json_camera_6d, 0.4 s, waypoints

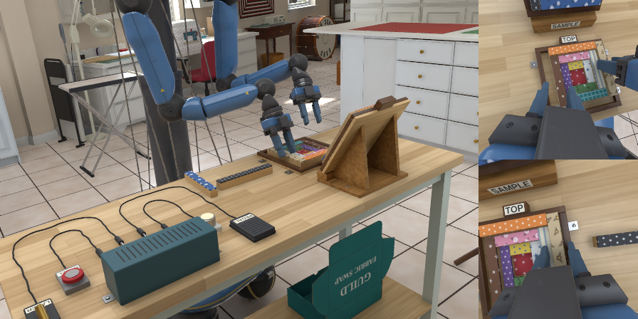R 161 -27 1503, 34 94 -3, -81 27 -52, 37. L 263 -141 1608, 20 95 -22, -97 16 -20, 37. Camera 585, -8 -93 -36
{"right": {"position": [0.161, -0.027, 1.503], "rotation": [0.479, -0.201, -0.855, -0.811, 0.271, -0.518], "gripper": 0.037}, "left": {"position": [0.263, -0.141, 1.608], "rotation": [0.154, -0.255, -0.954, -0.967, 0.161, -0.199], "gripper": 0.037}}

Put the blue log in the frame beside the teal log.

{"right": {"position": [0.146, -0.044, 1.491], "rotation": [0.475, -0.207, -0.855, -0.811, 0.274, -0.517], "gripper": 0.041}, "left": {"position": [0.263, -0.142, 1.607], "rotation": [0.154, -0.255, -0.954, -0.967, 0.161, -0.199], "gripper": 0.037}}
